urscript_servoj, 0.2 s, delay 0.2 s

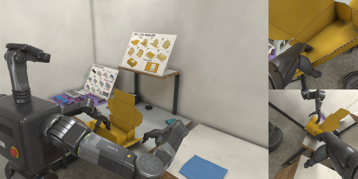R joints 27 75 -23 88 123 -78 -77, 401 -399 82, 6 20 -98, 25 95 21, 96, tips 15 -13 123, 21 106 124, 4 106 125, -13 107 121, -28 104 102. L joints 52 16 -60 104 29 -94 51, 460 -1 23, -10 3 -99, -97 23 11, 96, tips 15 8 123, 21 -104 125, 4 -106 125, -13 -107 122, -28 -104 103. Torso joints 294. Base. Camera -376 -771 720, 80 50 -34, 53 -85 0
servoj([0.4692, 1.3056, -0.3978, 1.5279, 2.1532, -1.3555, -1.3373]) # right
rq_move(0) # right
set_thumb([0.015, -0.013, 0.123]) # right
set_index([0.021, 0.106, 0.124]) # right
set_middle([0.004, 0.106, 0.125]) # right
set_ring([-0.013, 0.107, 0.121]) # right
set_little([-0.028, 0.104, 0.102]) # right
servoj([0.9159, 0.2818, -1.0467, 1.8137, 0.5039, -1.6327, 0.8955]) # left
rq_move(0) # left
set_thumb([0.015, 0.008, 0.123]) # left
set_index([0.021, -0.104, 0.125]) # left
set_middle([0.004, -0.106, 0.125]) # left
set_ring([-0.013, -0.107, 0.122]) # left
set_little([-0.028, -0.104, 0.103]) # left
set_torso([0.294])
set_base([0.000, 0.000, 0.0000])

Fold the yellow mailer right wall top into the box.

servoj([0.4854, 1.3004, -0.4062, 1.5247, 2.1437, -1.3612, -1.3292]) # right
set_middle([0.004, 0.107, 0.125]) # right
set_little([-0.028, 0.105, 0.103]) # right
servoj([0.9081, 0.2742, -1.0476, 1.7758, 0.5409, -1.6403, 0.8816]) # left
rq_move(35) # left
set_thumb([0.016, 0.007, 0.123]) # left
set_index([0.021, -0.106, 0.124]) # left
set_middle([0.004, -0.096, 0.128]) # left
set_little([-0.028, -0.105, 0.102]) # left
set_base([0.000, 0.000, 0.0001])
